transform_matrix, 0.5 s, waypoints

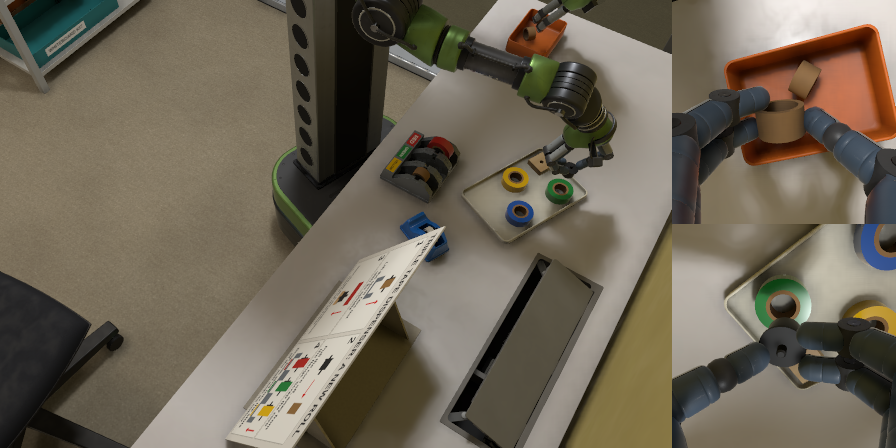R 552 62 93, 0 0 -100, -57 -82 0, 16, tips 0 -17 130, 12 16 130, -12 16 131. L 220 352 90, -45 -15 -88, -1 99 -16, 23, tips 0 21 145, 12 -18 147, -12 -22 146. Base. Camera 888 -790 1127, -42 33 -85, 61 79 0
right matrix: 0.819 -0.574 0.004 0.552 -0.574 -0.819 0.001 0.062 0.002 -0.003 -1.000 0.093; gripper: 0.016; thumb: 0.000 -0.017 0.130; index: 0.012 0.016 0.130; middle: -0.012 0.016 0.131
left matrix: -0.895 -0.015 -0.446 0.220 0.058 0.987 -0.150 0.352 0.443 -0.160 -0.882 0.090; gripper: 0.023; thumb: 0.000 0.021 0.145; index: 0.012 -0.018 0.147; middle: -0.012 -0.022 0.146
base: 0.000 0.000 0.000

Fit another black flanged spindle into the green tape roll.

right matrix: 0.820 -0.572 0.035 0.552 -0.573 -0.816 0.074 0.061 -0.014 -0.080 -0.997 0.042; gripper: 0.002; thumb: 0.000 -0.012 0.127; index: 0.012 0.013 0.129; middle: -0.012 0.011 0.129
left matrix: -0.896 -0.013 -0.443 0.222 0.061 0.986 -0.153 0.354 0.439 -0.164 -0.883 0.047; gripper: 0.008; thumb: 0.000 0.012 0.142; index: 0.012 -0.016 0.146; middle: -0.012 -0.009 0.142
